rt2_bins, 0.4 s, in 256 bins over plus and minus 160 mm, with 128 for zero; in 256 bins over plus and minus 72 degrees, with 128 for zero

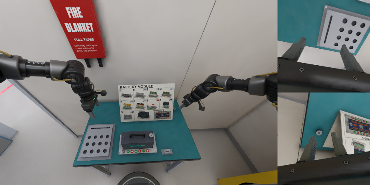R 582 -355 100, 16 23 -96, -54 84 11, 36. L 500 259 195, 0 0 -100, -100 -1 0, 84. Base. Head -2 45. Camera 131 -4 711, 71 -2 -70, -3 -100 0

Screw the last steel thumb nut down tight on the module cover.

0 157 127 90 130 126 146 171 128 128 128 128 128 128 61 128 128 128 128 128
